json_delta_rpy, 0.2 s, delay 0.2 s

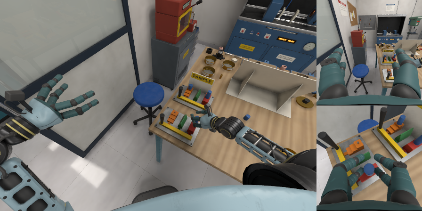R 433 -308 130, 70 19 -69, 25 -97 -1, 20, tips 19 -18 131, 19 18 131, -19 19 131, -19 -19 131. L 448 157 450, 73 -68 -7, -68 -73 -2, 112, tips 19 66 131, 19 -66 131, -19 -66 131, -19 66 131. Base. Camera 123 -19 749, 57 -14 -81, -24 -97 0

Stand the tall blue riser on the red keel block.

{"right": {"position": {"x": 0.1, "y": 0.6, "z": -1.8}}}
